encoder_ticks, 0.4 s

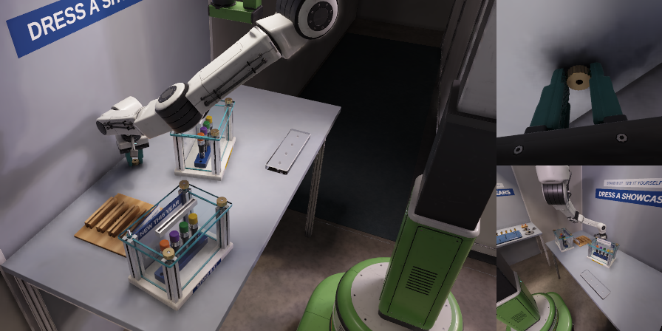R joints -50 57 101 59 -71 -53 24, 870 56 19, 18 -15 -97, 63 78 0, 25. Torso joints 569. Base. Camera 37 965 906, 32 -72 -61, -91 -42 1
1484,2696,3195,2718,1240,1448,2319,25,569,0,0,2048

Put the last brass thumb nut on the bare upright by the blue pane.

1395,2745,3221,2873,1303,1404,2079,0,569,0,0,2048
